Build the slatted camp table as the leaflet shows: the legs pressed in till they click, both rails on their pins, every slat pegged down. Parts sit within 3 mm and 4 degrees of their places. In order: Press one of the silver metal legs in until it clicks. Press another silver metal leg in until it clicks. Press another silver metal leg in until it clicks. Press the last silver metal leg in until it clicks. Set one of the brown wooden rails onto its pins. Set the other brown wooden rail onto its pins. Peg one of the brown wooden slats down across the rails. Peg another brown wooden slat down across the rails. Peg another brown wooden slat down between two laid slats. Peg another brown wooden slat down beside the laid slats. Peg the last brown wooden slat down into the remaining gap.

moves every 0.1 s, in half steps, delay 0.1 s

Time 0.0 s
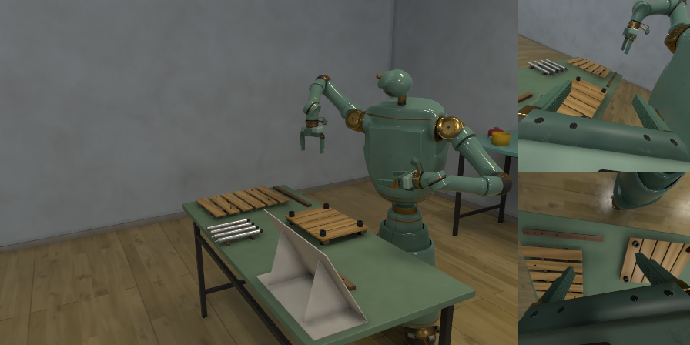C516 R563630798500600500571500429110e587549862 L628634689431511571571494570110e736639666

hold
L496486493502494496500
L491464482503486489500
L486438469506478483500
L481418460506474478500
L478406455506470478500
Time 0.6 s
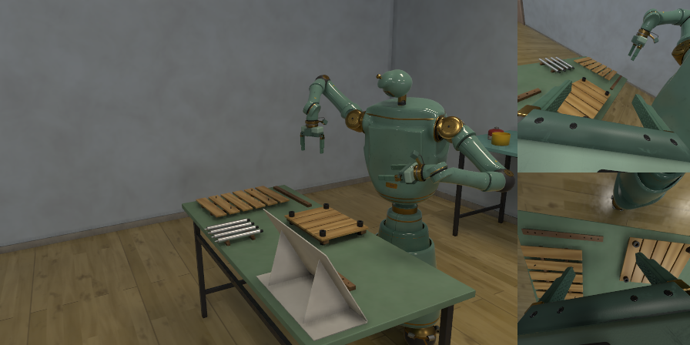C516 R563630798500600500571500429110e587550862 L626626684424516564562485577110e736635664

L478406451505468476500
L481412448505468476500
L485416448503468477500
L490424448501466478500
R501498502 L494434448500466477500
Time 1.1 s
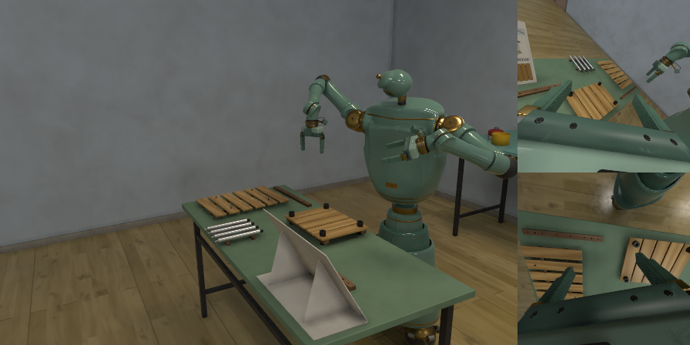C516 R563630798500600500571500429110e587549862 L621602671415531542534472590110e733619655

L501444446498466478500
L506452443497466479500
L511462444495464480500
L516472444494466482500
L521482446494466482500
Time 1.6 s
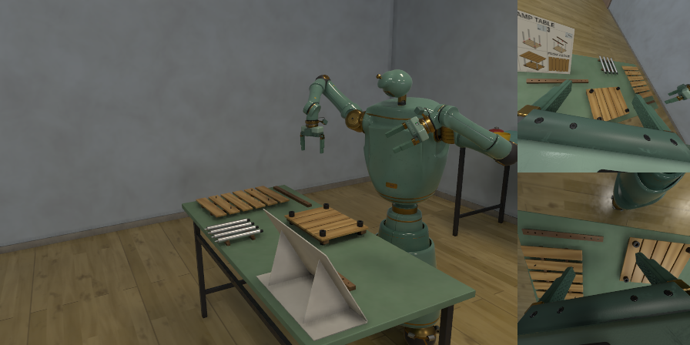C516 R563630798500600500571500429110e587549862 L622590657413548514499471596110e730604651

L527490444493464481500
L533500446491464482500
L537510445491464485500
L542520445489464486500
L548530444489464486500
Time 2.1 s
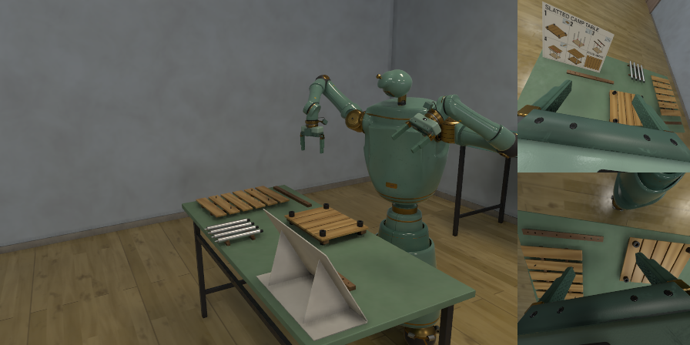C516 R563630798500600500571500429110e587549862 L630590643422560484465479591110e733597651

L552540443488464488500
L558548445489464490500
L562556444489462490500
L565562445489462493500
L568566446489462493500
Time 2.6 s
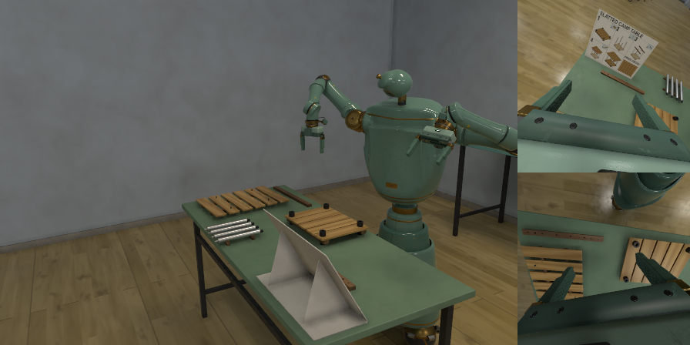C516 R563630798500600500571500429110e587549862 L644602628438564455436492576110e743596654

L571568444488462495500
L563554449489466497500
L548534455492474498500
R500500500 L529516471495482499500
L512506488
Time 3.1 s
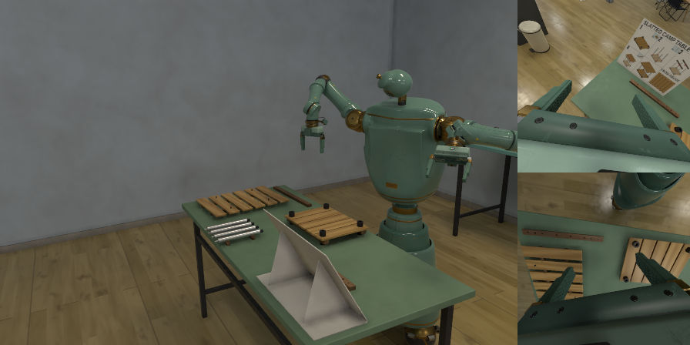C516 R563630798500600500571500429110e587549862 L659615615456561434417500555110e753597660

L503500498500498500500
hold
hold
hold
B498498502
B496495503
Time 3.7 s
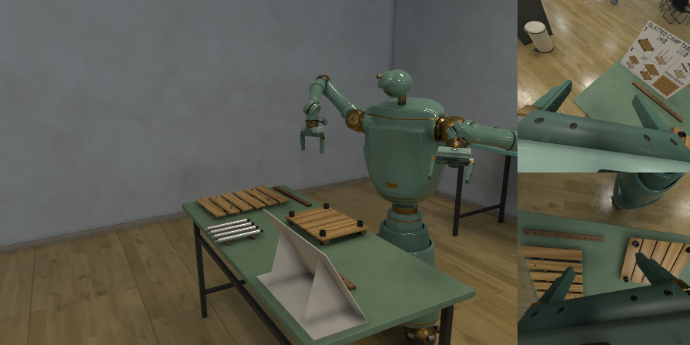C516 R563630798500600500571500429110e587549862 L660615614457560433416500553110e754597660

B494493505
B492491507
B491489508
L501500502 B489487510
B487485511
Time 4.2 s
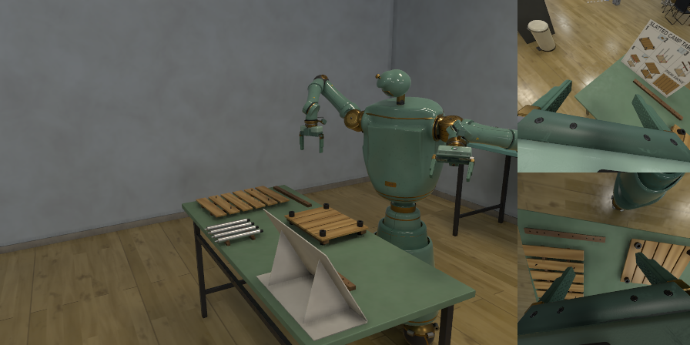C516 R562630801500600500572500431110e585549865 L663615619459560432414500552110e755597667

B484482513
B483480515
B482479516
B480477517
B478474519
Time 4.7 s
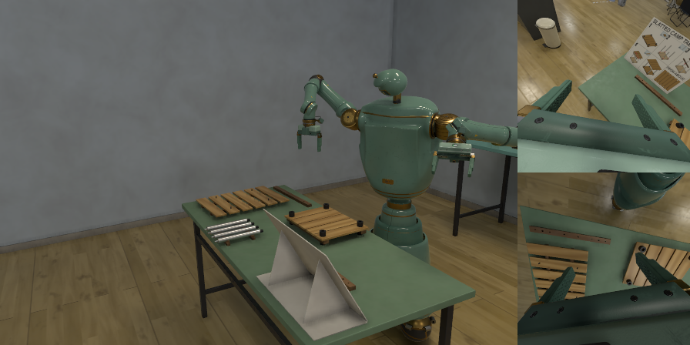C516 R560630808500600500576500435110e580549873 L671615632462560430412500547110e760597683

B477472521
B475471522
B473469523
B472467524
B471465525
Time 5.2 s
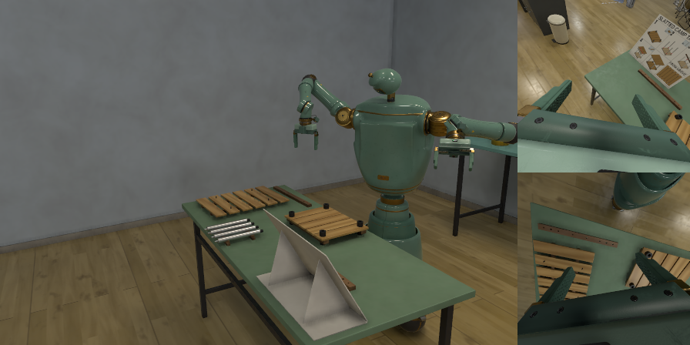C516 R556630818500600500581500441110e571549884 L680616651468560427408500540110e765597708

B470464527
B469463528
B468462528
B467460529
B466459530
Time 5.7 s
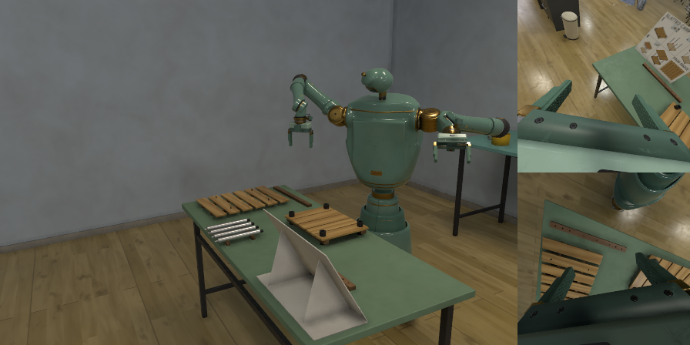C516 R551630831500600500586500449110e559549897 L690616676475560424405500531110e769597741

B466459530
B465458531
B464457532
B463456533
B463456532
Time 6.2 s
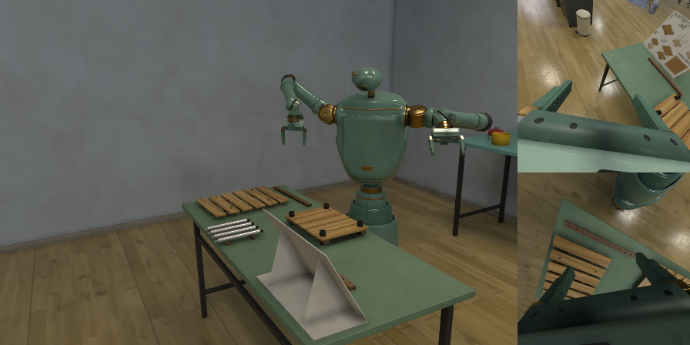C516 R542630844500600500591500459110e543549911 L699615706484560422402500520110e770597779

B463455533
B463455533
B462455533
B462454533
B463454533
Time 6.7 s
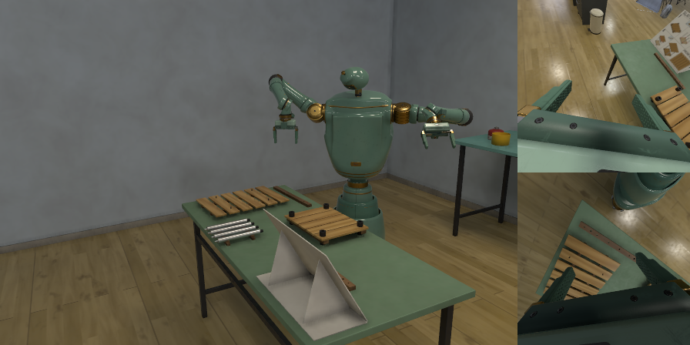C516 R532630857500600500596500470110e525549923 L704615739494560421400500508110e765597819

B463455533
B463456533
B464456532
B464456532
B464457532
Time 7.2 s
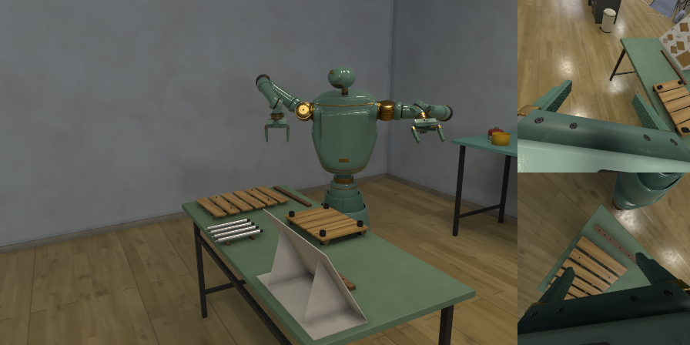C516 R520630869500600500598500482110e505549934 L705615772503560420400500496110e756597859

B465458531
B466460530
B467460529
B468462528
B469463528
